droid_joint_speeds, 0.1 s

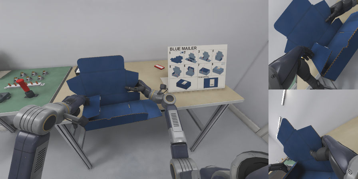R joints 16 29 -4 79 89 -59 2, 608 -109 974, 12 99 -6, 96 -10 27, 0, tips 18 48 122, 21 61 125, 5 57 125, -12 52 121, -27 57 109. L joints 25 39 -38 117 21 -91 4, 517 121 949, 33 2 -94, -87 41 -29, 96, tips 15 28 114, 21 -87 125, 4 -82 125, -12 -81 122, -27 -82 111. Torso joints 487. Base. Camera 115 -23 1361, 76 -20 -62, -26 -97 0

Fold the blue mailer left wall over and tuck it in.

[0.00, 0.00, 0.00, -0.01, 0.00, 0.00, 0.00, 1.00, 0.000, 0.000, 0.000, 0.000, 0.000, 0.000, 0.000, 0.000, 0.000, 0.000, 0.000, 0.000, 0.000, 0.000, 0.000, 0.36, -0.03, 0.08, -0.29, 0.96, 0.49, -1.40, 0.10, 0.000, -0.027, 0.013, -0.001, 0.019, 0.000, 0.000, 0.018, 0.000, 0.000, 0.000, 0.000, 0.000, 0.000, 0.000, 0.000, 0.000, 0.000, 0.00]
